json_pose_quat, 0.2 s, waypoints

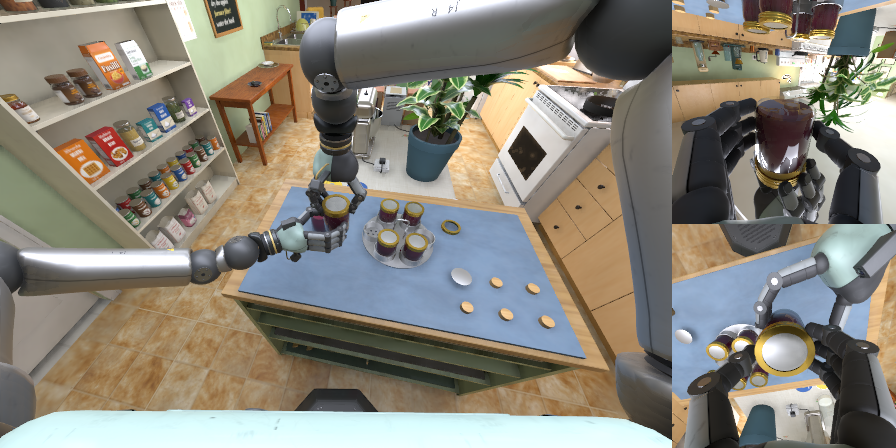R 527 5 1178, 1 -1 -100, 33 94 -1, 60, tips 0 -39 144, 23 32 147, 0 39 147, -23 32 146. L 526 11 1117, 44 -90 -2, 90 44 2, 60, tips 0 39 145, 23 -38 146, 0 -38 146, -23 -38 147. Base. Camera 135 3 1543, 67 1 -74, 1 -100 0
{"right": {"position": [0.527, 0.005, 1.178], "rotation": [0.004, 0.166, 0.986, -0.004], "gripper": 0.060, "thumb": [0.000, -0.039, 0.144], "index": [0.023, 0.032, 0.147], "middle": [0.000, 0.039, 0.147], "ring": [-0.023, 0.032, 0.146]}, "left": {"position": [0.526, 0.011, 1.117], "rotation": [0.597, 0.383, 0.602, -0.367], "gripper": 0.060, "thumb": [0.000, 0.039, 0.145], "index": [0.023, -0.038, 0.146], "middle": [0.000, -0.038, 0.146], "ring": [-0.023, -0.038, 0.147]}, "base": [0.000, 0.000, 0.000]}

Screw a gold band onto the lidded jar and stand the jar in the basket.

{"right": {"position": [0.526, 0.005, 1.178], "rotation": [0.003, 0.234, 0.972, -0.001], "gripper": 0.045, "thumb": [0.000, -0.011, 0.137], "index": [0.023, 0.016, 0.144], "middle": [0.000, 0.024, 0.144], "ring": [-0.023, 0.017, 0.143]}, "left": {"position": [0.527, 0.011, 1.119], "rotation": [0.599, 0.381, 0.602, -0.367], "gripper": 0.045, "thumb": [0.000, 0.020, 0.141], "index": [0.023, -0.027, 0.145], "middle": [0.000, -0.026, 0.145], "ring": [-0.023, -0.026, 0.145]}}
